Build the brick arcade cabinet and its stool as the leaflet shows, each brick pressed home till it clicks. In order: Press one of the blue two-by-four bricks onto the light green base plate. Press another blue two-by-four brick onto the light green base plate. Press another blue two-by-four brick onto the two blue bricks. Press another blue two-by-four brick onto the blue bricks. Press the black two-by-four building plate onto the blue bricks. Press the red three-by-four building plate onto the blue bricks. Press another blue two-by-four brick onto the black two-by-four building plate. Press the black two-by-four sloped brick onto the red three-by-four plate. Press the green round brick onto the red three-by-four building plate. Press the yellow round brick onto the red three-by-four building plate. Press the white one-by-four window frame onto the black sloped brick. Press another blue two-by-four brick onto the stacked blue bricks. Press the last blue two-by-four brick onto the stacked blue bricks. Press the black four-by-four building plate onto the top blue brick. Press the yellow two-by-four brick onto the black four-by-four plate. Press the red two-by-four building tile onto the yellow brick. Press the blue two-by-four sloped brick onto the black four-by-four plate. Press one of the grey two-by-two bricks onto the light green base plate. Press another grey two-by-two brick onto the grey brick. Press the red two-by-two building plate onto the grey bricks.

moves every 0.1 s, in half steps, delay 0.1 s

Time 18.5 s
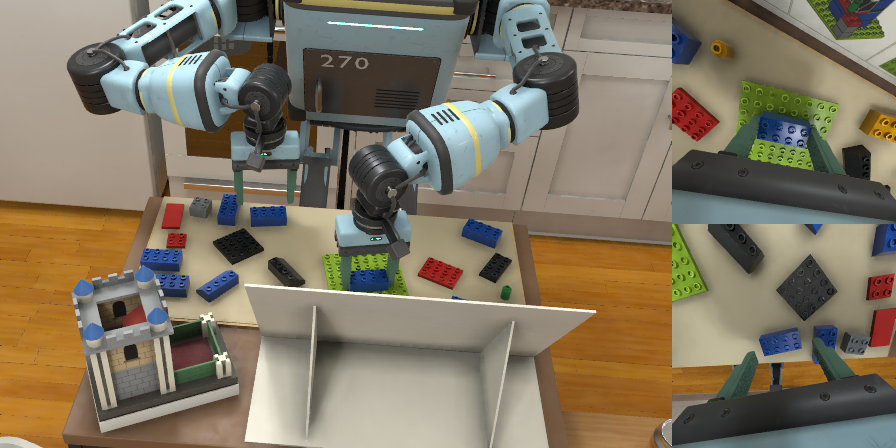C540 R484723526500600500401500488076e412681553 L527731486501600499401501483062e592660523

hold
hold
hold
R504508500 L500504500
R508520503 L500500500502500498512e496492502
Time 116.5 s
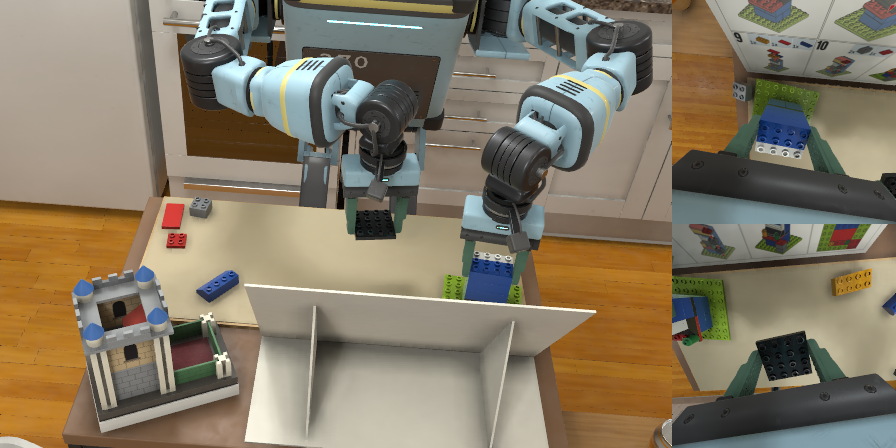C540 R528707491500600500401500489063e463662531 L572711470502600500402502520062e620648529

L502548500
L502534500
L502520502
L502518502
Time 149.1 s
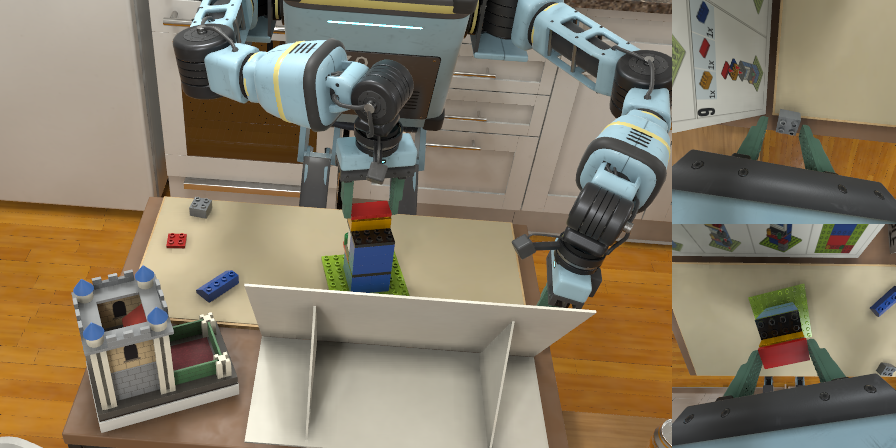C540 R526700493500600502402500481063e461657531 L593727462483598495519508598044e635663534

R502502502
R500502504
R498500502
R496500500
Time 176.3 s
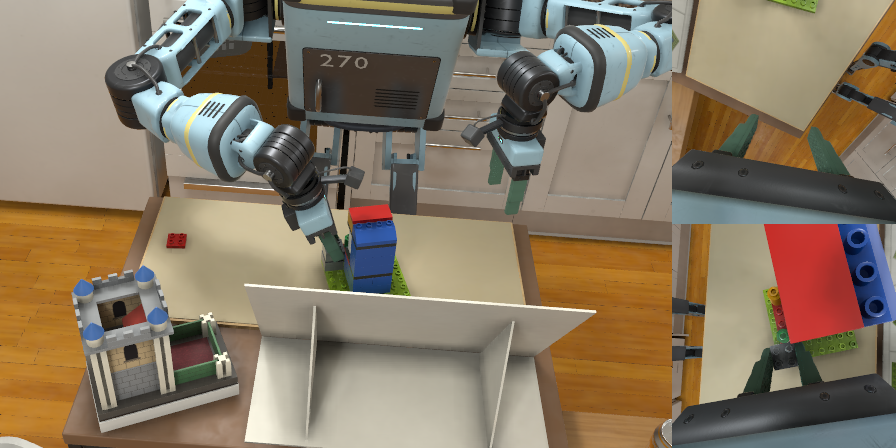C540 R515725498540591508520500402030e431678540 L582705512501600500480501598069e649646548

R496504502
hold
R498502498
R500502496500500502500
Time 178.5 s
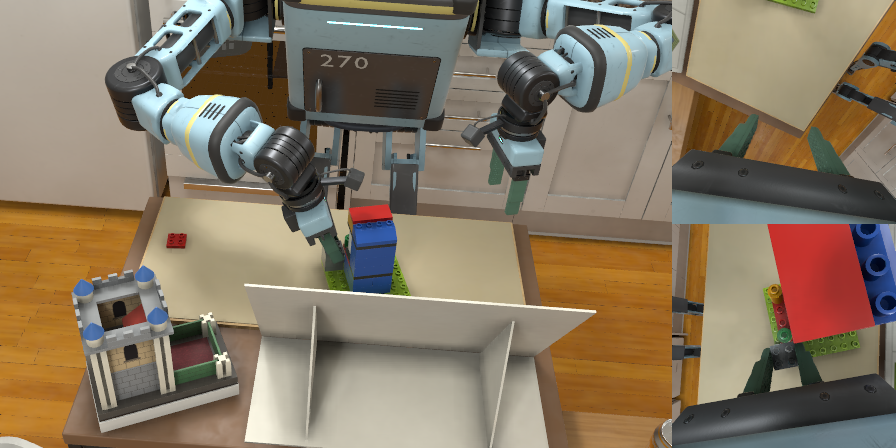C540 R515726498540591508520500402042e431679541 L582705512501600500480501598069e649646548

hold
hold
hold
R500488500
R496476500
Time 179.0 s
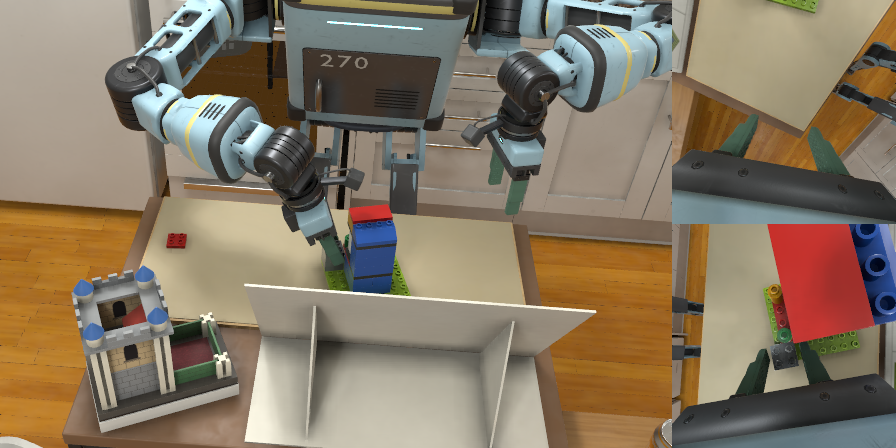C540 R515725498540591508520500402042e431679540 L582705512501600500480501598069e649646548

R482464497
R460460495500502500503
R426476497500506500500e446484526
R398498501500506498500e427494543
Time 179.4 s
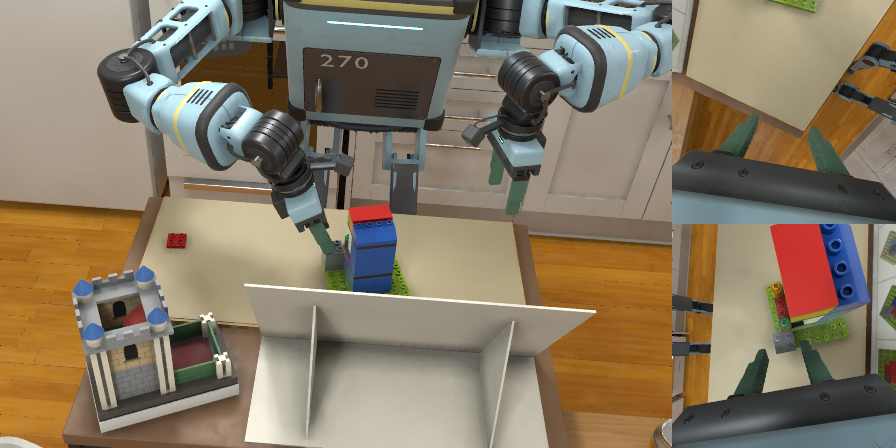C540 R503718498540591507518499402045e424675543 L582705512501600500480501598069e649646548

R381514510500508498500e418506559
R381520518500508500500e419506567
R380524524500508502500e423504571
R382524528502510500500e429502575
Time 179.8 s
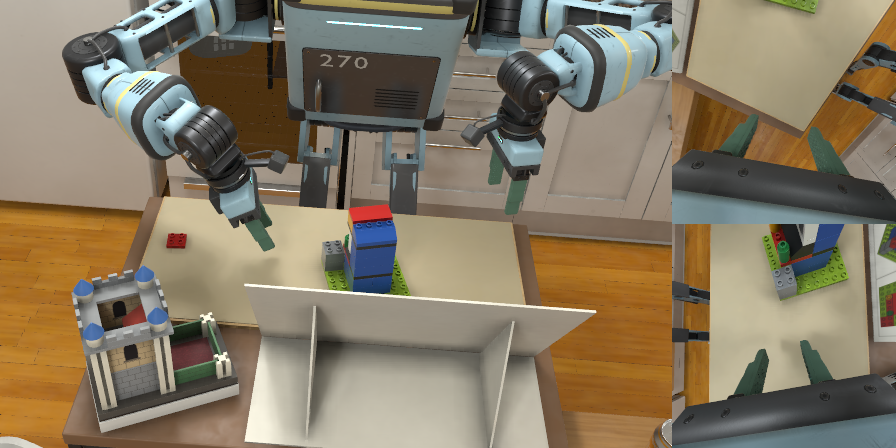C540 R480722501540591504512499401045e407676558 L582705512501600500480501598069e649646548

R384520528502510500500e437500576
R388520527500508500500e447498573
R402520524500506500500e460496561
R421514519
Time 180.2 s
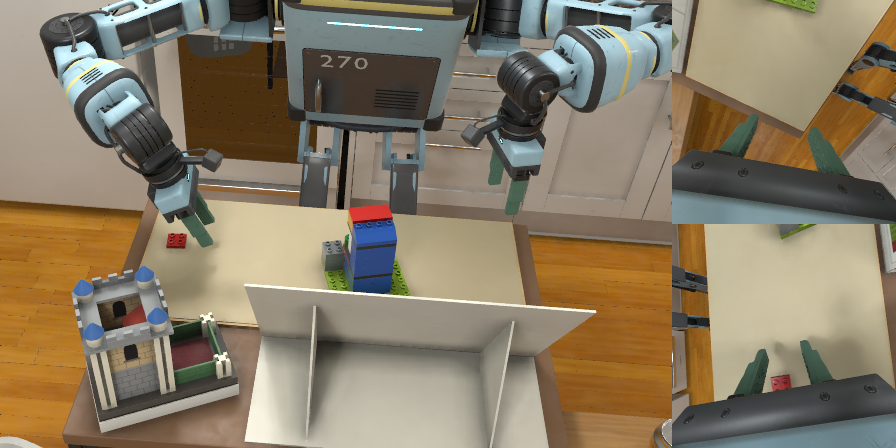C540 R456726507541591502506499400045e395676574 L582705512501600499480501598069e650646548

R447510512500502500500
R469506508
R486504503
hold
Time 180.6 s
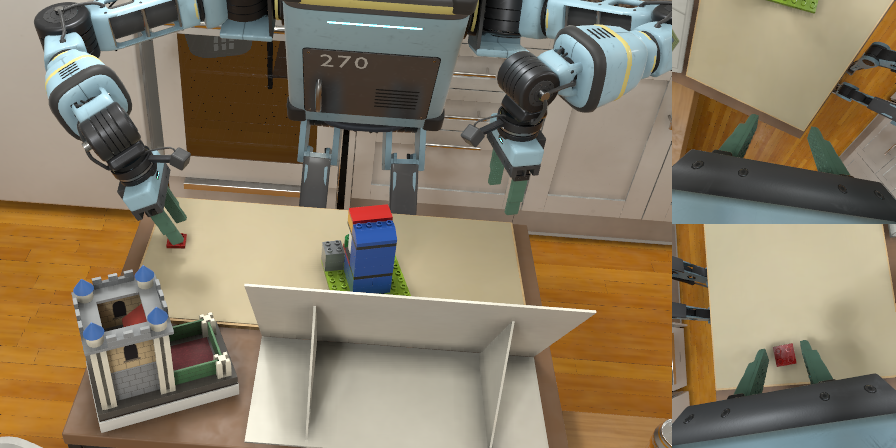C540 R448728509541591501505499400045e392675579 L582705512501600500480501598069e649646548

hold
R500500500
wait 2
R500512500502502502500
R500524502
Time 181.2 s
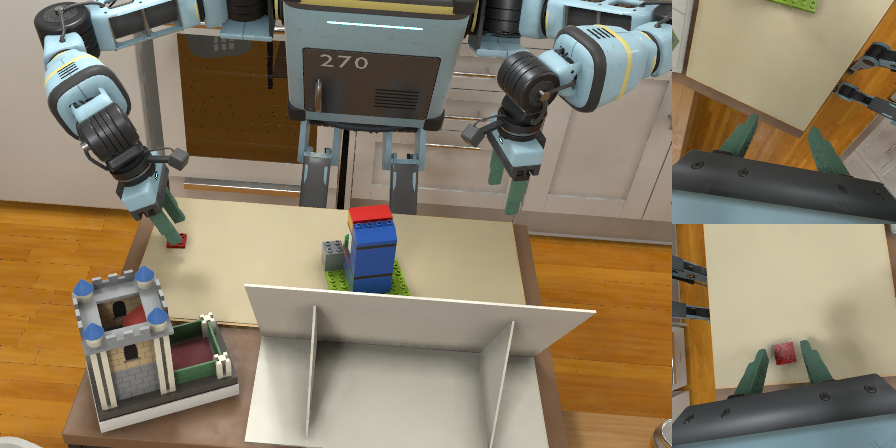C540 R448730509540592502504500400045e392675579 L582705512501600500480501598069e649646548

R500528502502500502500
R500526500500500502460
R500518500500500500460
R500506500500500500463
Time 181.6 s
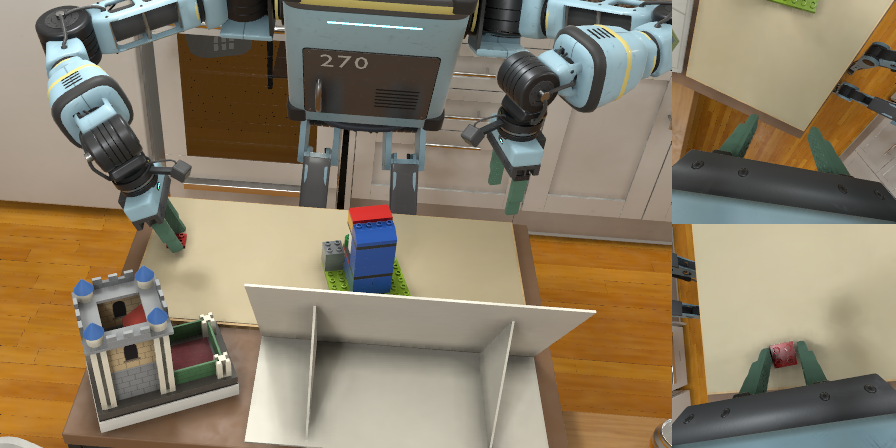C540 R448734509540592502504500400031e393677578 L582705512501600500480501598069e649646548

hold
R500500500
R500492500
R506480500
R528468496500498500500
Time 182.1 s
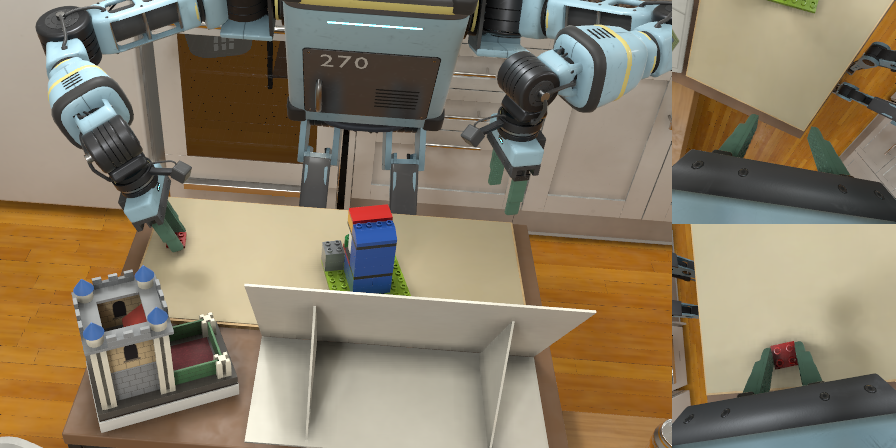C540 R448732509540592502504501400031e393677578 L582705512501600500480501598069e649646548

R555462490500496500500
R581464485500494500500e527494450
R603468483500492500500e540494435
R615472482500490500500e551498427
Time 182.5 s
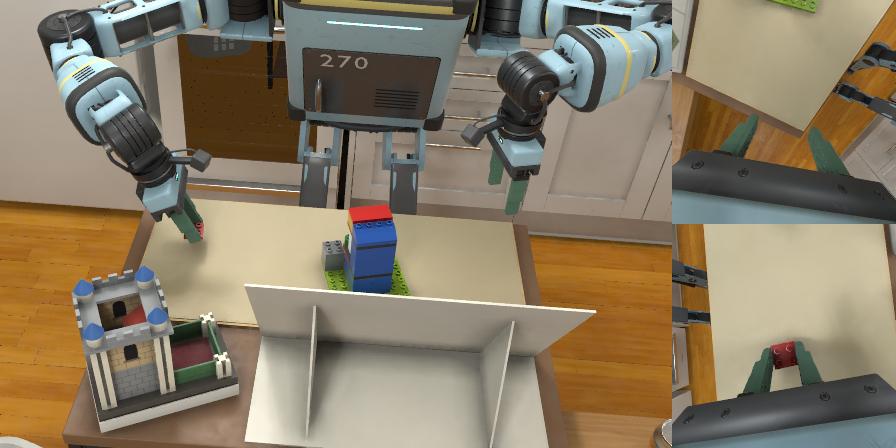C540 R465724506539592504509501400031e398676568 L582705512501600500480501598069e649646548

R618472480498490498500e559498426
R616476480498490498500e565496428
R616476480500492500500
R616478480500492500500
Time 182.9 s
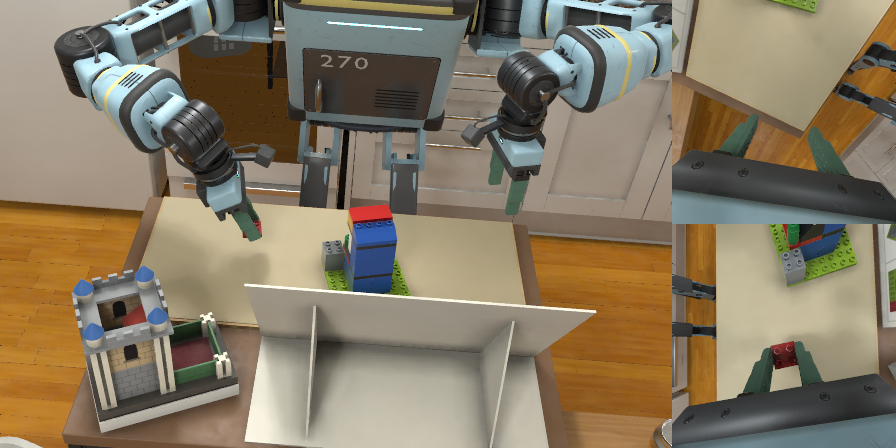C540 R487719502540592506515500401031e413675552 L582705512501600500480501598069e649646548

R613480482498492500500
R597490484498494500500
R575502487498496498500e558496466
R541514493
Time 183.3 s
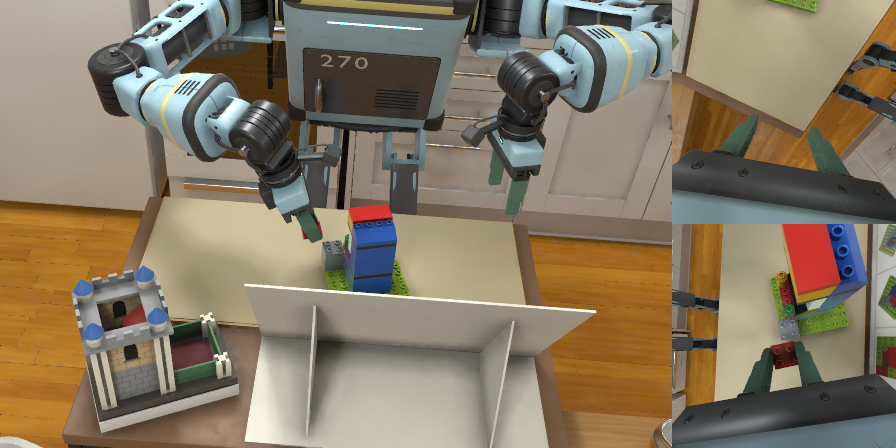C540 R511717498539592508521500402031e428674541 L582705512501600500480501598069e649646548

R512520497
R500516500500500500500
hold
R500500500
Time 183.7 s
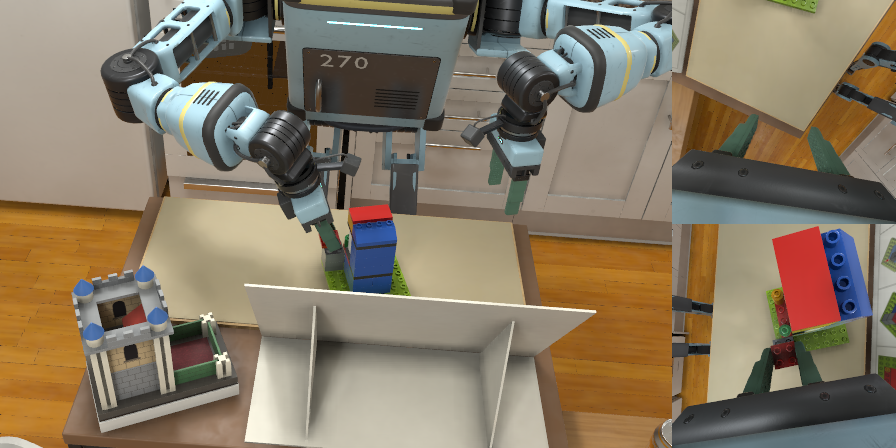C540 R513719498539592508521499402031e430675540 L582705512501600500480501598069e649646548

hold
hold
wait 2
R506508500500498500500
R510516501498496500500
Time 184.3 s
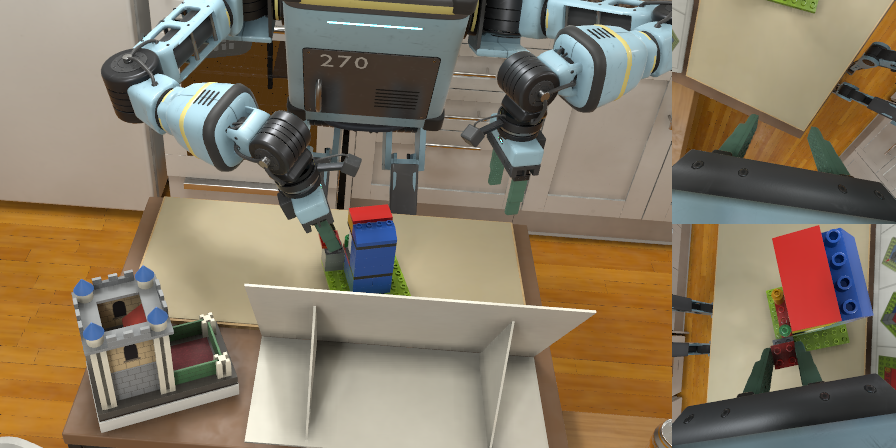C540 R513720498539592508522499402031e430676540 L582705512501600500480501598069e649646548

R508516503
R504510502
R502504500
R502502500
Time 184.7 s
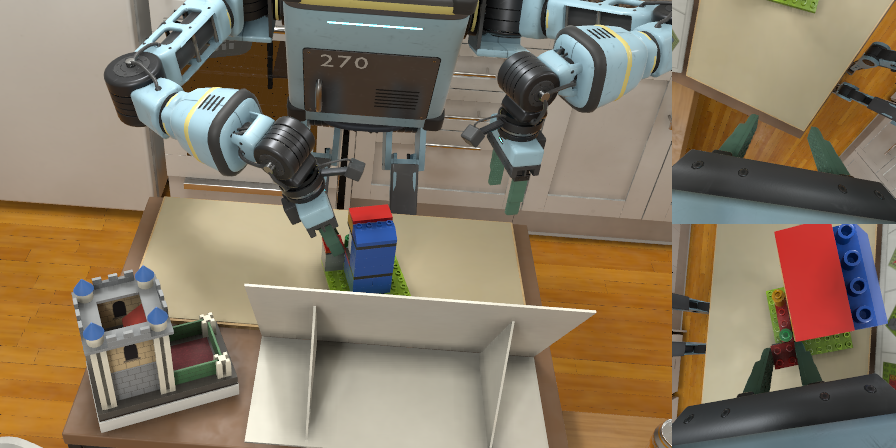C540 R515722498539592508523498403031e431677540 L582705512501600500480501598069e649646548

R500502502
hold
R498502502
R496502500
R496502498
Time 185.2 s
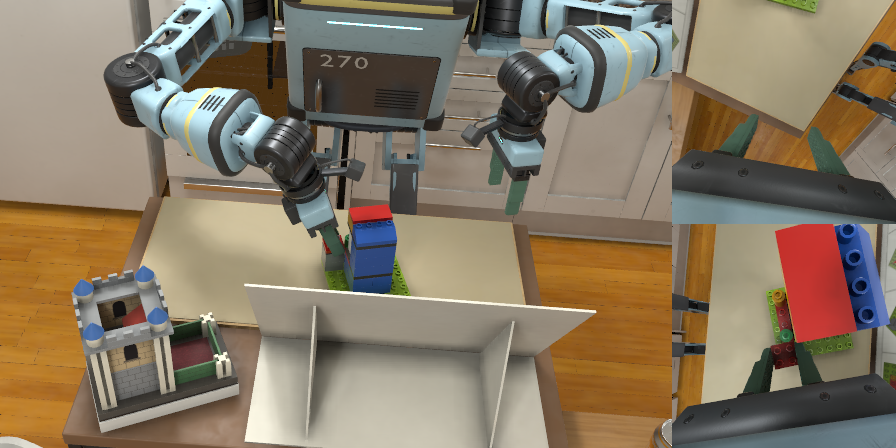C540 R515722498539592507523498403031e430677540 L582705512501600500480501598069e649646548

R498502496
R500502496
R502502496
R502502498
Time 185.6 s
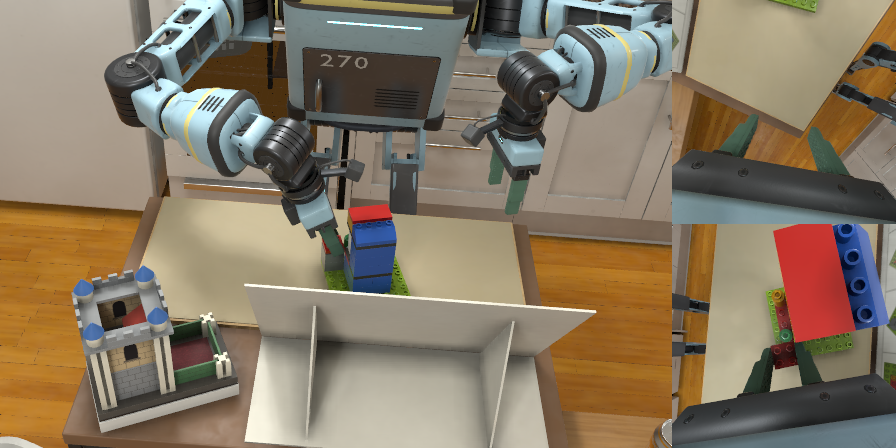C540 R515722498539592508523499403031e431677540 L582705512501600500480501598069e649646548

R500502500
R500508500
R502514500
R504520500
R506528500
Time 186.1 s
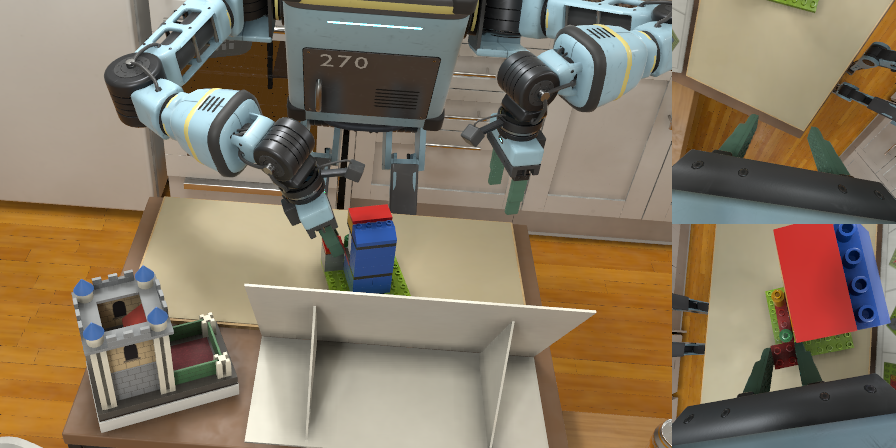C540 R515723498539592507523498403031e431677540 L582705512501600499480501598069e649646548

R506530500
R504528500
R502518500
R500508500
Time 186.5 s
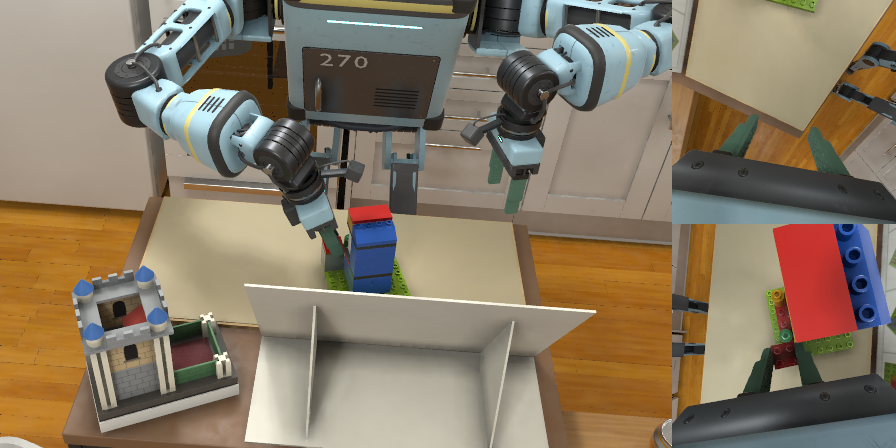C540 R515723498539592508523499403031e431678540 L582705512501600499480501598069e649646548

R500506500
hold
hold
hold
R502502500
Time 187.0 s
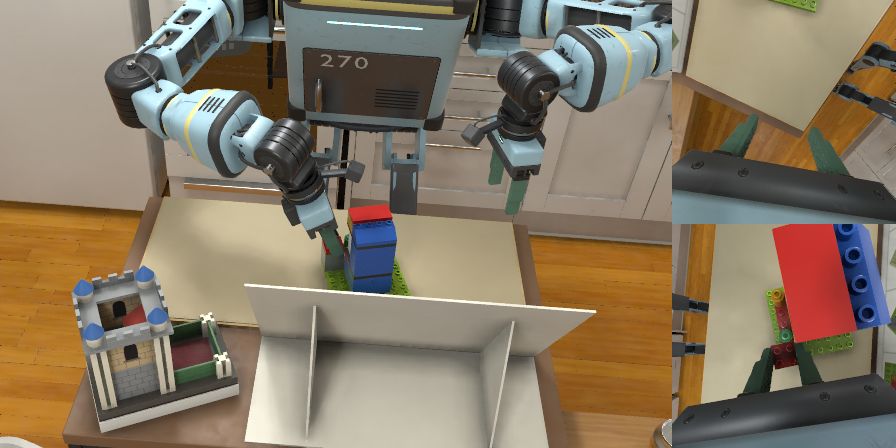C540 R515723498539592508523499403031e431678540 L582705512501600499480501598069e649646548

R500500500500500500512
hold
hold
hold
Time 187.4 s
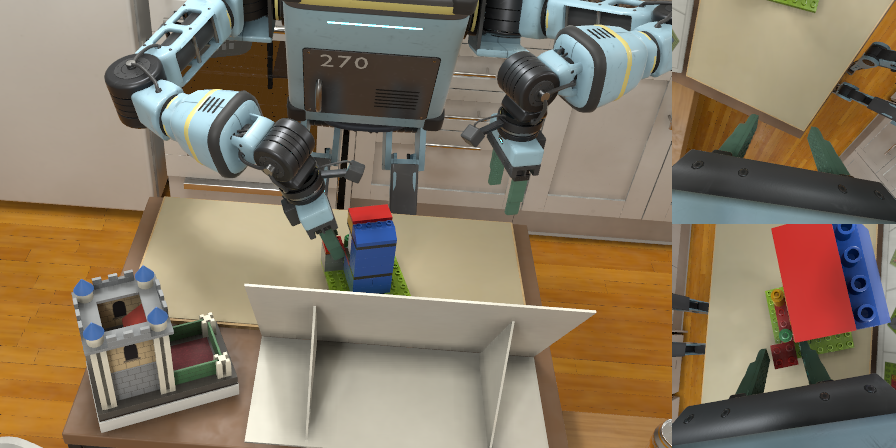C540 R515723498539592508523499403043e431678540 L582705512501600500480501598069e649646548

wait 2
R502484500
R500470500
R500476500
R500492498502502500470
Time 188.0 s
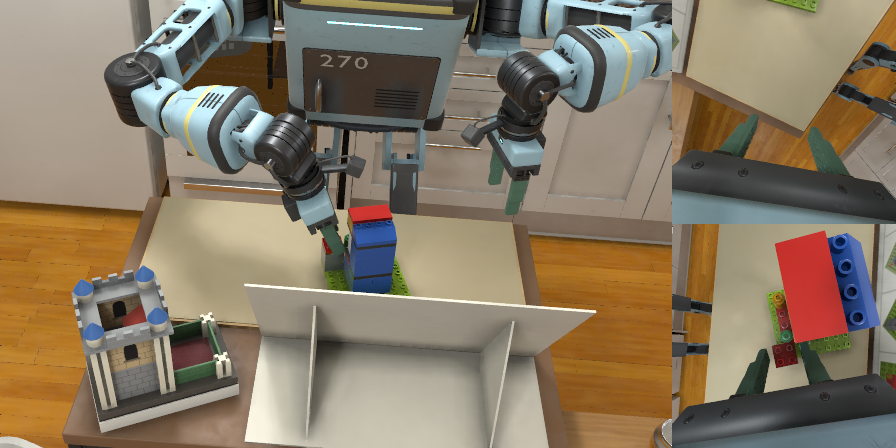C540 R515719498539592508523499403043e431676540 L582705512501600499480501598069e649646548

hold
hold
hold
hold
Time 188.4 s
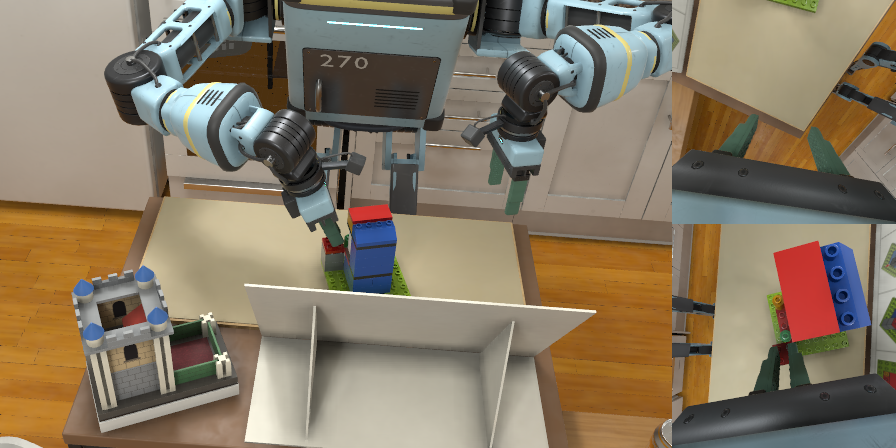C540 R515718498539592508522500402013e431676540 L582705512501600500480501598069e649646548

R500506500
R500510500
R502514500e500502500
R502518500
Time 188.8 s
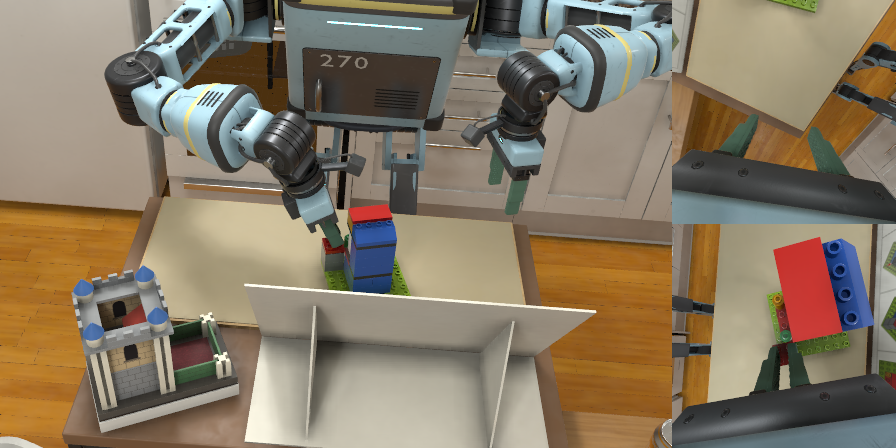C540 R515720498539592508522500402013e431676540 L582705512501600499480501598069e649646548

R504522500
R504522500
hold
hold
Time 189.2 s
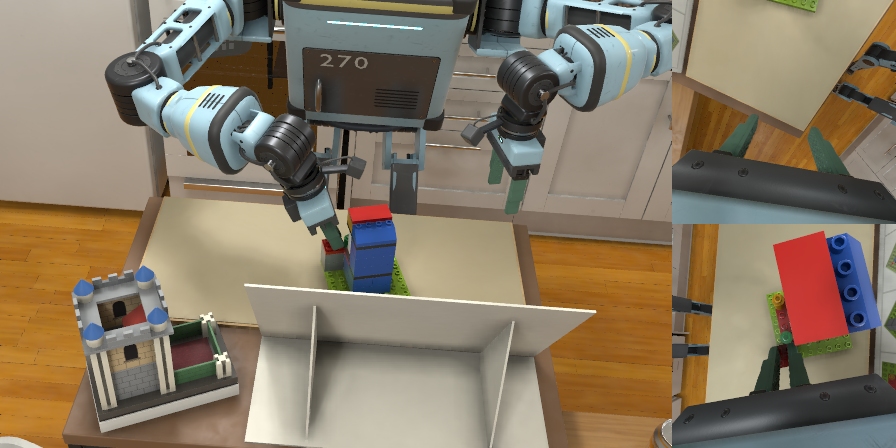C540 R515721498540591508522499402013e431677540 L582705512501600499480501598069e649646548

R500504498
R498492498
R498490498
R498492500
hold
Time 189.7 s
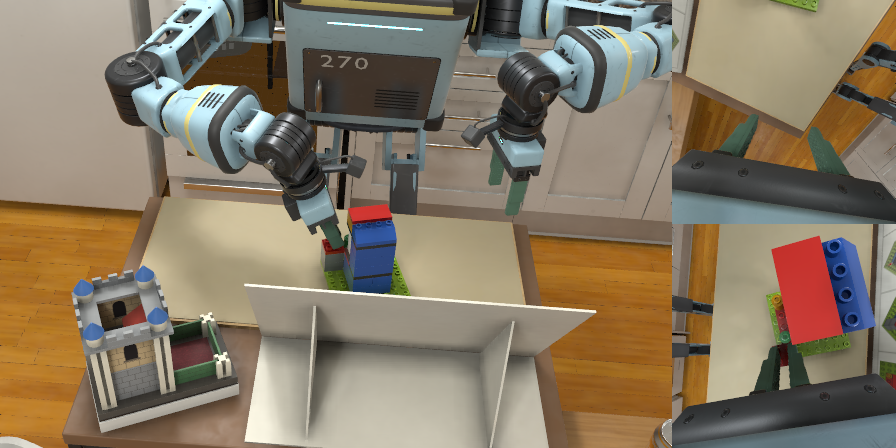C540 R515720498539592508522500402013e431676540 L582705512501600500480501598069e649646548

hold
hold
R496492504500500502528
R485484509500500504500
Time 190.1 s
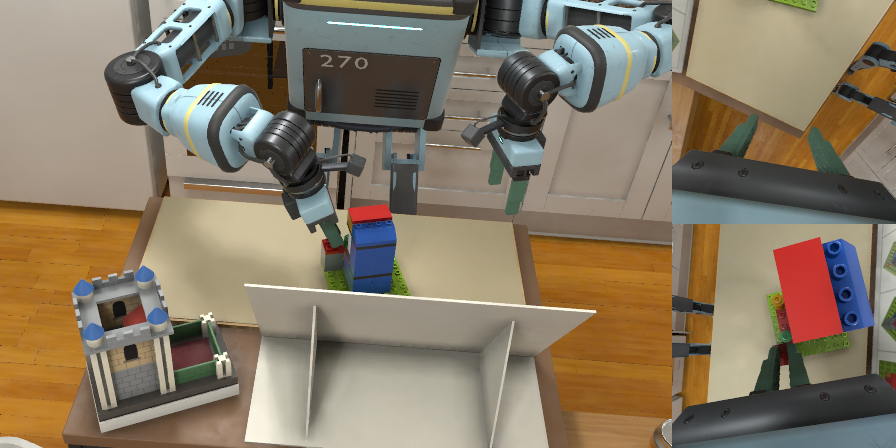C540 R514718499538592508522500402027e431675540 L582705512501600500480501598069e649646548

R467478518497500510500
R446476528497500516500e461468517
R425472541494500524500
R408470550494500530500
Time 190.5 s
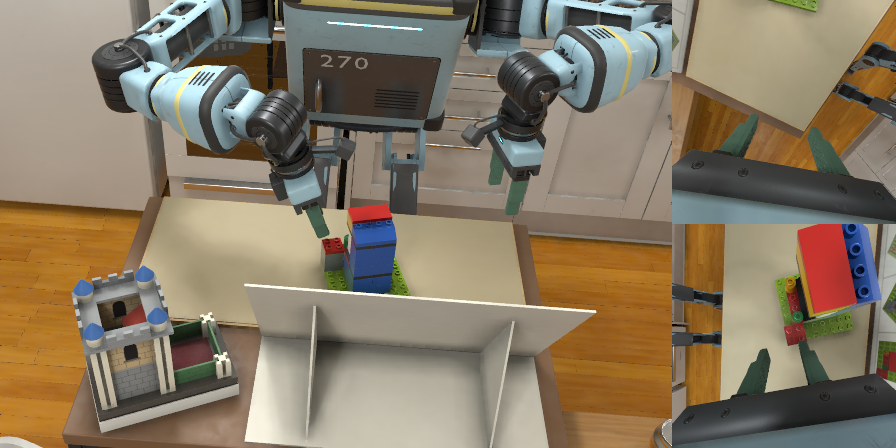C540 R501713506525597505522499402041e423669543 L582705512501600500480501598069e649646548

R400470553494500534500
R400472553494500534500
R413478546496500528500e458470535
R431482537499500520500e468474530
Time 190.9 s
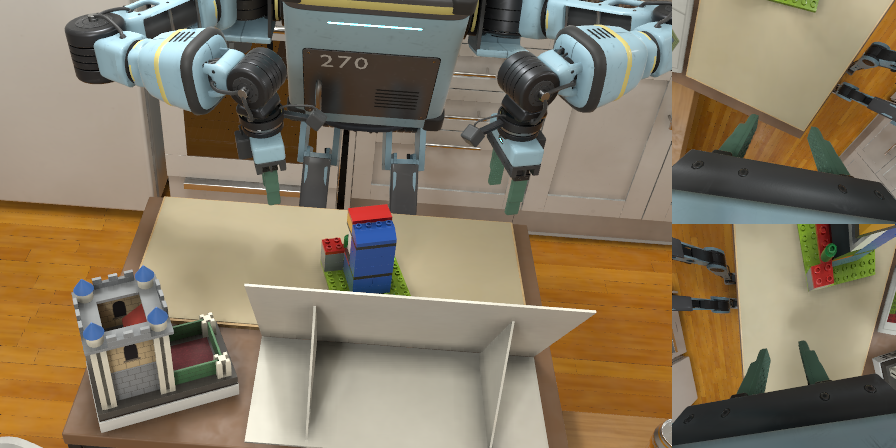C540 R483707515506600501522499402041e412662552 L582705512501600500480501598069e649646548

R454488525499500514500
R473494514499500508500
R487498507
R496498502
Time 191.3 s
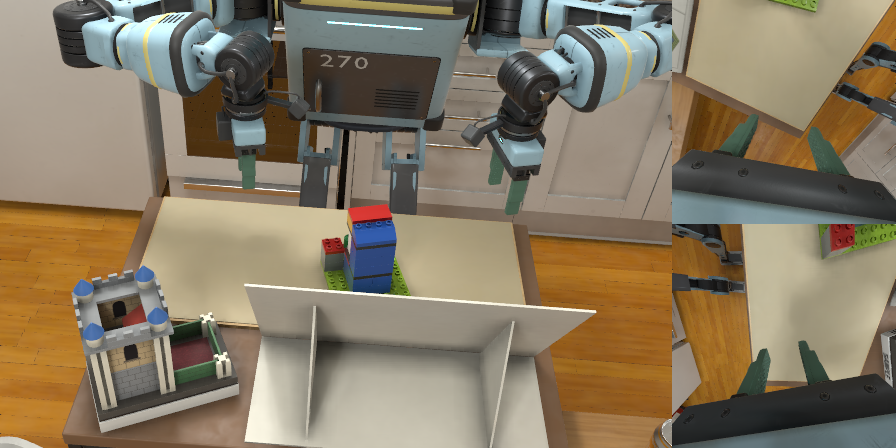C540 R476706519499600500522500402041e408660555 L582705512501600500480501598069e649646548

hold
R500500500
hold
hold
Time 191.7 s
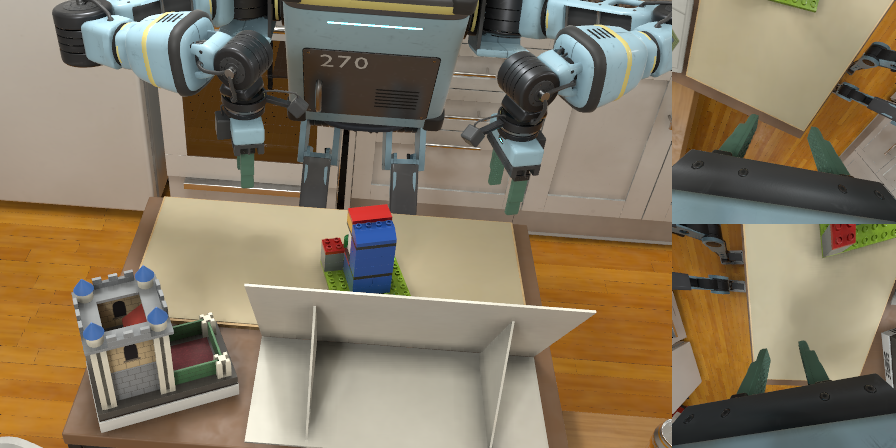C540 R476705519499600500522500402041e408660555 L582705512501600500480501598069e649646548

hold
hold
hold
hold
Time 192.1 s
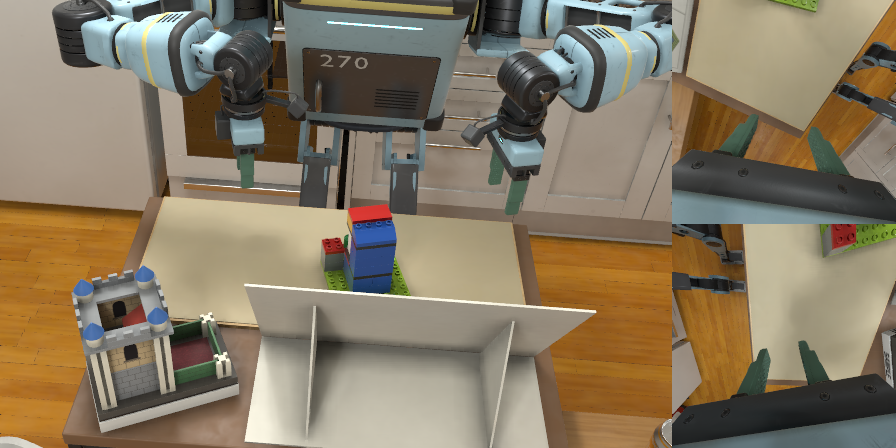C540 R476705519499600500522501402041e408660555 L582705512501600500480501598069e649646548

done
